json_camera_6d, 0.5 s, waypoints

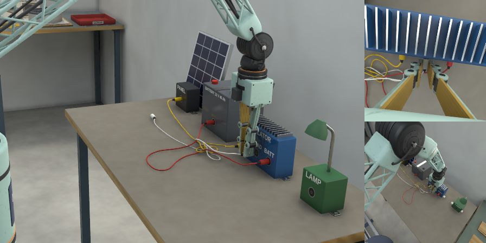R 205 86 1750, -3 94 35, 42 33 -85, 14. Camera 1552, 3 -94 -35
{"arm": {"position": [0.205, 0.086, 1.750], "rotation": [0.908, -0.121, 0.401, 0.417, 0.332, -0.846], "gripper": 0.014}}

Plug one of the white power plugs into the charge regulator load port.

{"arm": {"position": [0.220, 0.084, 1.757], "rotation": [0.908, -0.119, 0.402, 0.418, 0.332, -0.846], "gripper": 0.000}}
